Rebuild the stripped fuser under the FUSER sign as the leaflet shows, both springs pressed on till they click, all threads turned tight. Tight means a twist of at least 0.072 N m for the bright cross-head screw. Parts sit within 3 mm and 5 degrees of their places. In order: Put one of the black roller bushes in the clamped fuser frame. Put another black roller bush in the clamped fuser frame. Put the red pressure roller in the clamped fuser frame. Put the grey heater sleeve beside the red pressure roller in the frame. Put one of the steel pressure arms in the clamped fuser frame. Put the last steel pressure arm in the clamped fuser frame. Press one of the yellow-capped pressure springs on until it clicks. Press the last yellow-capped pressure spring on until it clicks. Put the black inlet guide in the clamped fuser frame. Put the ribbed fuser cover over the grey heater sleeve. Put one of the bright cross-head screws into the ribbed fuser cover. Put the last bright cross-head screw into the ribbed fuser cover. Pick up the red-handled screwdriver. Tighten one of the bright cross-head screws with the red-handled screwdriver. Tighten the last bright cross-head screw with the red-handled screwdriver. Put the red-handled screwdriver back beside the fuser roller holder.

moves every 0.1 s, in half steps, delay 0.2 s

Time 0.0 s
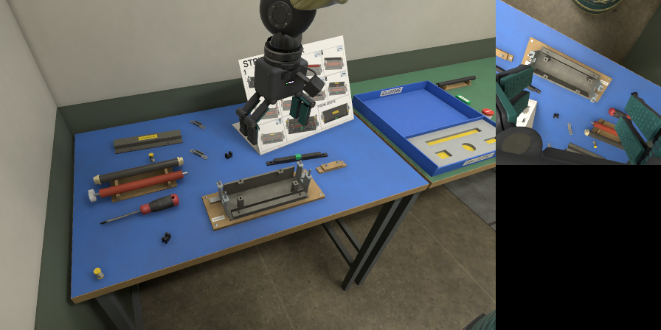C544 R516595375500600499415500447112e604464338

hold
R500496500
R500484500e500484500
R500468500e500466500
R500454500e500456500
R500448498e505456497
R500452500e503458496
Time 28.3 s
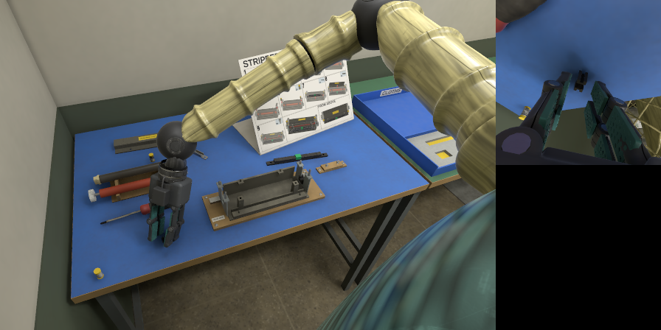C544 R454657353483588456594501465026e566550410

hold
hold
R502486500500498500496
R505468505500492500500
R517446516500480500500e524484501
R533430527500470500500e536480501
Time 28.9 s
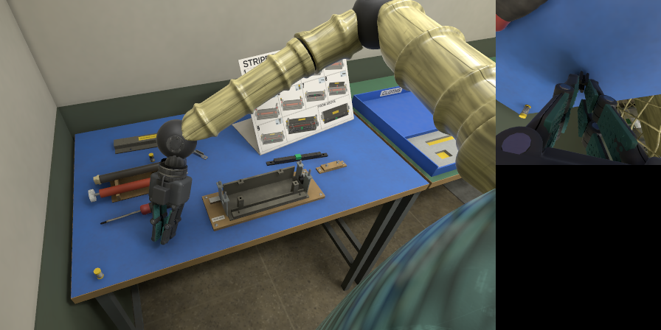C544 R454655354483588456594501466011e566550410

R553424540500462498500e547474502
R570428547500458498500e555472499
R581440552500454498500e564476497
R587452553498454498500e560484496
R587462551498454498500e556484495
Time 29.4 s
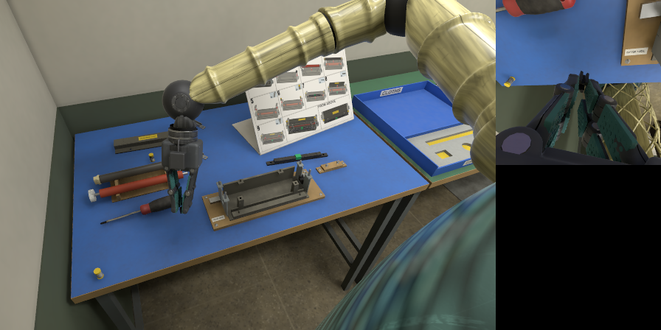C544 R467637364497589454600502497011e578543410

R578480545501458496500e542492496
R559500531501466496500e521502498
R533514519500474498500
R515528507500484498500
R504530501
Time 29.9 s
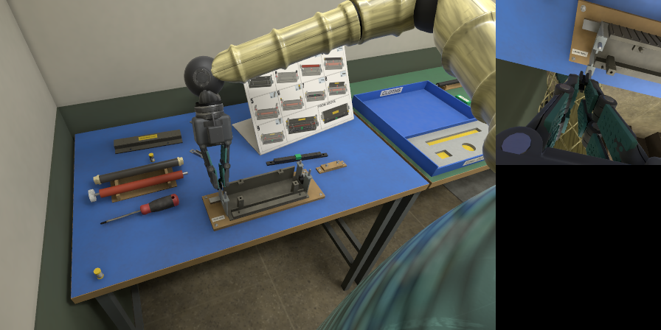C544 R487631375514588456594501533011e592541409

R500518500
hold
hold
hold
hold
hold
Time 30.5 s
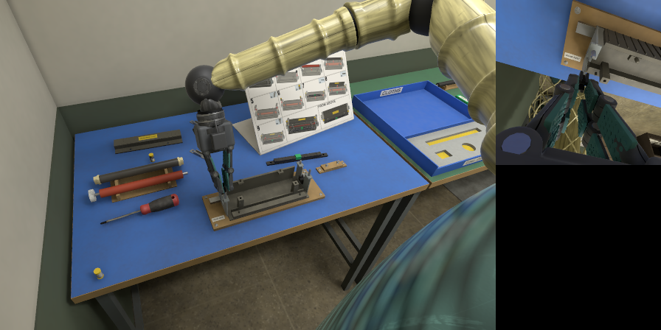C544 R488636376517589457593500537011e590542410

R498500498
hold
R498498498
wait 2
R500502508498498500500e500514500
R499506516494496499500e502514500
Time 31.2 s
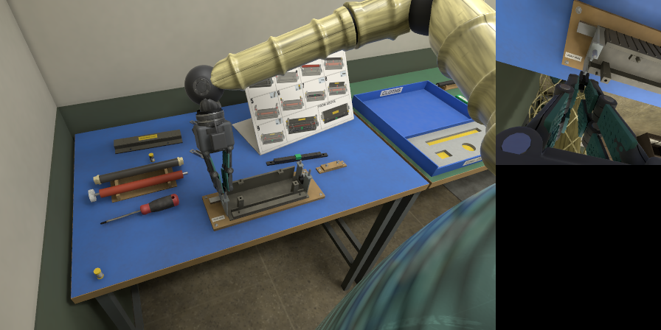C544 R488636376517589457593500537011e590542410

R499512516e494512501
R498518510498498500500e496508501
R500526502e496512501
R498528500e498512502
R498526500
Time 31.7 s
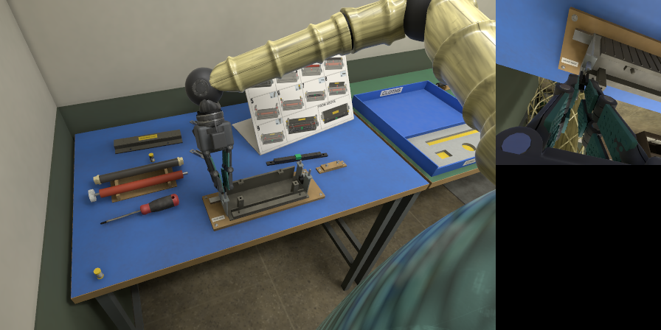C544 R488640379518587454592501539011e589545410

R500522498
R500514498
hold
hold
R500498500
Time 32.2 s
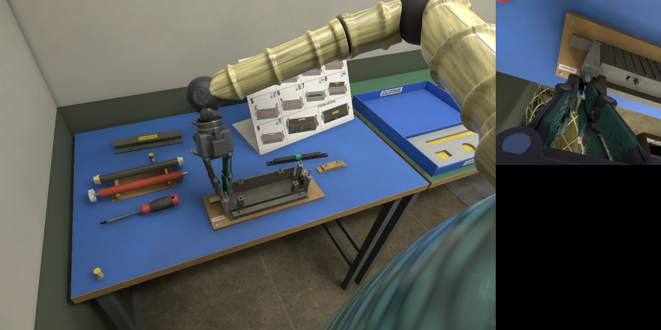C544 R488644379518587455592501539011e588547410

R500488500
R500474500
R498464498
R499468496
R498476498e506494499
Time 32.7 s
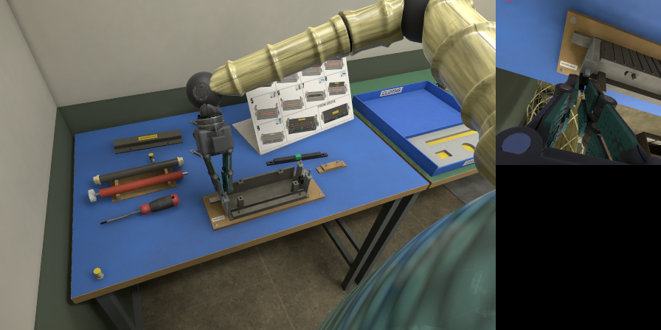C544 R488640379518587454592501539011e589546410

R500486498
hold
hold
hold
R498508502
R499516504498502500500
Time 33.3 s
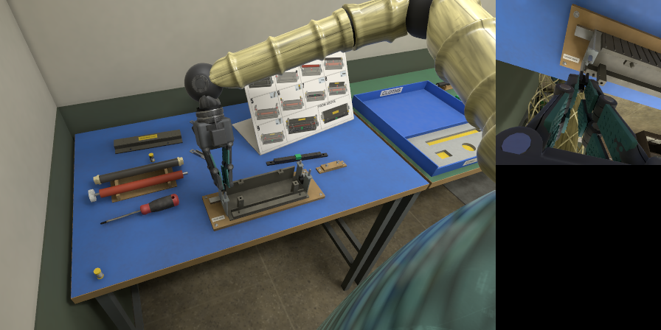C544 R488636379518587454592501539011e590544410

R500520502
R500518500
R500522500
R498524500
R498524498
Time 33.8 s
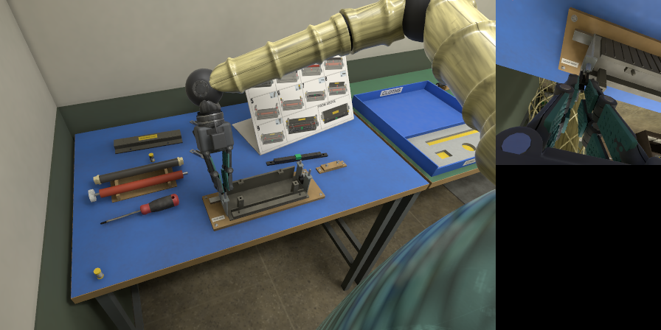C544 R488640379518586453592501538011e589545410

R500518500
R500510500
hold
hold
R500500500e500506500
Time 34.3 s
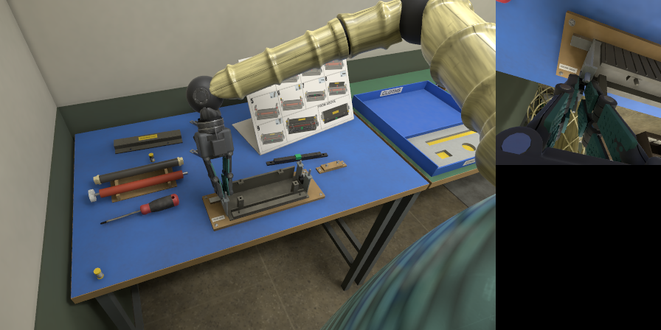C544 R488644379518587454592501538011e588547410

R500490500e506502499
R500474500500500500500e504492499
R498464498e504486499
R499468496
R498476498
